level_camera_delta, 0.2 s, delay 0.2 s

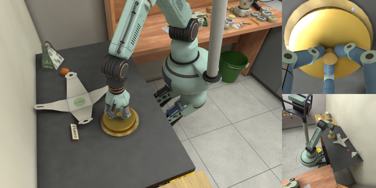R -88 661 523, -1 100 0, -78 -1 63, 17, tips 0 -15 145, 15 9 145, -14 9 145. Base. Camera 706, 0 71 70, 100 0 0

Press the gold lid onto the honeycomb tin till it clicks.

R500501500501500500502t500498500i502501500m498501500 B500500500
